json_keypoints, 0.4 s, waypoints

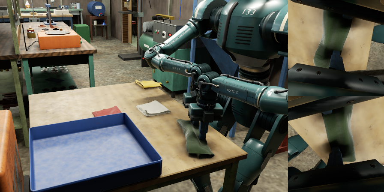R 275 20 35, 0 -1 -100, 93 -38 0, 0. L 321 119 35, 1 0 -100, -92 40 -1, 0. Base. Camera 891 757 518, -43 -83 -37, -89 45 2
{"right": {"points": [275.7, 21.3, 155.1, 266.1, 24.1, 35.1, 284.7, 16.5, 35.1]}, "left": {"points": [319.2, 118.3, 154.9, 311.6, 122.7, 34.8, 329.9, 114.7, 35.0]}, "base": [0.0, 0.0, 0.000]}

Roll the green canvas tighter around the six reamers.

{"right": {"points": [286.7, 16.6, 153.5, 275.1, 20.4, 33.5, 297.8, 11.0, 33.6]}, "left": {"points": [329.6, 113.7, 154.6, 321.6, 118.2, 34.5, 341.0, 109.8, 34.8]}, "base": [0.1, 0.0, 0.000]}
